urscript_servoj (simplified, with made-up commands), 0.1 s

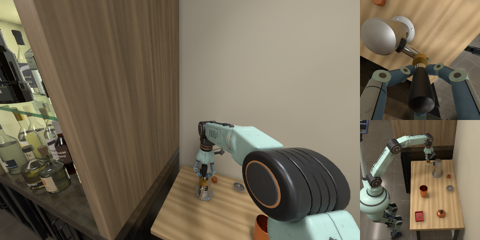R joints -7 27 71 -1 74 -155, 556 68 252, -1 0 -100, -95 31 1, 21, tips 0 -17 147, 17 9 146, -17 10 146. Torso joints 258. Camera 67 207 727, 94 -3 -34, -3 -100 0
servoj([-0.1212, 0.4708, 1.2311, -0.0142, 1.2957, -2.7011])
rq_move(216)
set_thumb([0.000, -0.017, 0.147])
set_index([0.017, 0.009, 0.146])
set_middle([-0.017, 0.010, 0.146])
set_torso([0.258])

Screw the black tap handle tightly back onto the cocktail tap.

servoj([-0.1232, 0.4682, 1.2358, -0.0194, 1.2939, -2.2265])
rq_move(245)
set_thumb([0.000, -0.004, 0.139])
set_index([-0.002, -0.002, 0.136])
set_middle([0.002, -0.001, 0.136])
